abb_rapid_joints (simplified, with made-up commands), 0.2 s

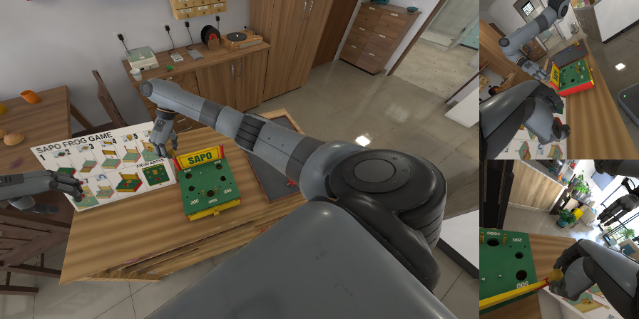R joints 59 18 -35 54 83 -95 -86, 614 -44 1066, 1 1 -100, -52 85 0, 21, tips 18 27 124, 25 65 125, 6 63 125, -14 43 57. L joints 31 75 -27 110 109 -71 -48, 515 256 1157, -2 0 -100, -17 98 0, 35, tips 17 -21 123, 26 -72 125, 6 -73 124, -15 -73 121. Torso joints 852. Base. Head -33 54. Camera 112 -40 1597, 49 -32 -81, -55 -84 0
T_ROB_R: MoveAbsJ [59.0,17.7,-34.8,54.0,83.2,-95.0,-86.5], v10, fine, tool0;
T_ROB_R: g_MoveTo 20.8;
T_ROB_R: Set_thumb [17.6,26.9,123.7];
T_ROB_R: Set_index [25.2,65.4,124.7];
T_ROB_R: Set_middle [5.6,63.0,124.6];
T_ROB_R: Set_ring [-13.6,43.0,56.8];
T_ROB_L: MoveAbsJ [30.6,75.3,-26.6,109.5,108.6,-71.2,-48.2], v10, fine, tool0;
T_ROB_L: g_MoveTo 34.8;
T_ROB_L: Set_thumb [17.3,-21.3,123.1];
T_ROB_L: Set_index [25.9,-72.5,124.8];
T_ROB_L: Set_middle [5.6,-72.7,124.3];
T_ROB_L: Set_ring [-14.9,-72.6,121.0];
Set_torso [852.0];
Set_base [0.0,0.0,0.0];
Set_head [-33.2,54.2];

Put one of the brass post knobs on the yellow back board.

T_ROB_R: MoveAbsJ [59.1,17.3,-35.0,53.0,83.0,-94.6,-87.2], v30, fine, tool0;
T_ROB_R: g_MoveTo 5.9;
T_ROB_R: Set_thumb [19.1,43.3,119.3];
T_ROB_R: Set_index [24.2,56.8,122.4];
T_ROB_R: Set_middle [5.6,54.6,121.3];
T_ROB_R: Set_ring [-13.4,42.6,56.7];
T_ROB_L: Set_thumb [17.4,-21.1,123.1];
T_ROB_L: Set_index [25.9,-72.0,124.8];
T_ROB_L: Set_middle [5.6,-73.0,124.3];
T_ROB_L: Set_ring [-14.9,-72.3,121.2];
Set_head [-33.1,54.1];
